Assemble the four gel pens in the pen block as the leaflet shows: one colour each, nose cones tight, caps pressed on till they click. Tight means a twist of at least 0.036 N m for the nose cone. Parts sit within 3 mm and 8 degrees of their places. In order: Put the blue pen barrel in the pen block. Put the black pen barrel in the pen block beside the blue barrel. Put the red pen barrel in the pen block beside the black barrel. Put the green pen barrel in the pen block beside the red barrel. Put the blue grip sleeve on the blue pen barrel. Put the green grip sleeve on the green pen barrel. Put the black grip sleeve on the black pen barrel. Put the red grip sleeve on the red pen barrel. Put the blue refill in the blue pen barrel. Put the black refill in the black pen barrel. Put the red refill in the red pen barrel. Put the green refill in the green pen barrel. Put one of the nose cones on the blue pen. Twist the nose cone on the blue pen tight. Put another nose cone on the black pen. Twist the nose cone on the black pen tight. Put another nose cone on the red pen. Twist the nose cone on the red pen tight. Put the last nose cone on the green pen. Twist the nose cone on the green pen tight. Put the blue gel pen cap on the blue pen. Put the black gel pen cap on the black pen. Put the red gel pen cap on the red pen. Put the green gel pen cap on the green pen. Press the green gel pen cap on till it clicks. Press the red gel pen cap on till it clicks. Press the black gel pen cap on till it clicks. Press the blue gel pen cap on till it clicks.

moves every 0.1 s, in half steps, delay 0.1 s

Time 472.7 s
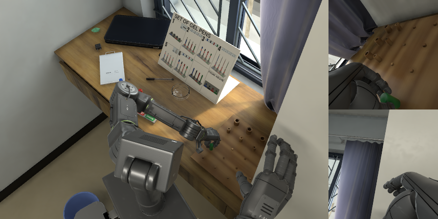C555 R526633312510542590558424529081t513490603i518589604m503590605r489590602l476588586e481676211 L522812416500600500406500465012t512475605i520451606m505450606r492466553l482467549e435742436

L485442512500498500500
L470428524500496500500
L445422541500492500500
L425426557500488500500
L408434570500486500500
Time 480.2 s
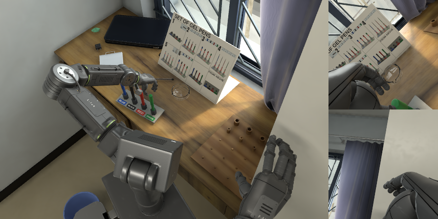C555 R525633312510542590558424529081t513490603i518589604m503590605r489590602l476588586e481676211 L457776468500600499424499435026t513480605i520442606m505441606r492466555l482467550e396688412

hold
Li500499500
Lt512494500i501489500m500496501r500501501
Lt534479493i502470497m500479503r499500514l500501505
Lt542462480i502453487m500452496r497478540l497494524
Lt530451467i501453478m499441483r494434539l489465537
Lt504452463i500473483m498459482r494418513l482436519
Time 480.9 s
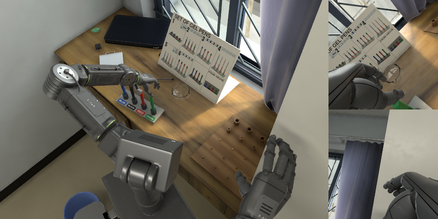C555 R525633312510542590558424529081t513490603i518589604m503590605r489590602l476588586e481676211 L457776468500600499424499435037t553454594i522403600m505406607r490458586l483465567e396688412

Lt490467474i500488490m499481487r496435486l487437496
Lt489484487i500493493m499492493r499471483l496466487
Lt493494495m500494494r500491491l501490493
L501502497t496498499r500497496l500495495
L506512500506500494500m500500499r500498498l500496496
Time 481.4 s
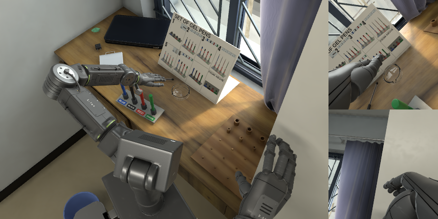C555 R525633312510542590558424529081t513490603i518589604m503590605r489590602l476588586e481676211 L457776468500600499424499435024t549414562i522380582m504372588r485380584l466401576e396688412

L516526498513500484500m500501500e531484521
L525542497523500470500t500500501m500497496
L528552496531502461500
L525560499537498457500
L520564501542498457500
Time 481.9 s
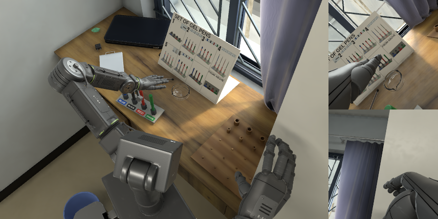C555 R525633312510542590558424529081t513490603i518589604m503590605r489590602l476588586e481676211 L461782468514599509424516437023t547413562i522379581m504374590r485378582l466397572e403686417

L515556499534498464500m500501500
L510544498523500477500m500497497
L506526498512500487500
hold
Lm500500499
